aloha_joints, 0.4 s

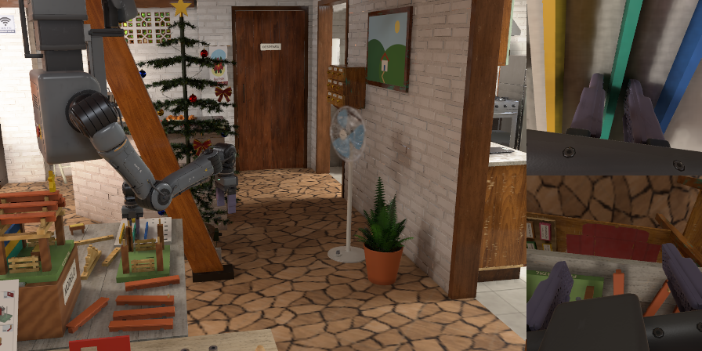R joints 27 -12 -24 77 2 -107 25, 534 -4 1080, 0 0 -100, 0 -100 0, 94. L joints 50 62 -115 64 -27 6 -8, 312 575 833, 0 0 -100, 95 -30 0, 23. Torso joints 649. Base. Camera -222 -1785 1692, 44 86 -25, 89 -46 -1
[0.881, 1.090, -2.010, 1.116, -0.477, 0.109, -0.140, 0.25, 0.477, -0.215, -0.415, 1.347, 0.039, -1.866, 0.428, 1.00, 0.649, 0.000, 0.000, 0.000]

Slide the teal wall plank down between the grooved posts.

[0.879, 1.095, -2.009, 1.123, -0.470, 0.102, -0.140, 0.00, 0.477, -0.215, -0.416, 1.346, 0.039, -1.866, 0.428, 1.00, 0.649, 0.000, 0.000, 0.000]
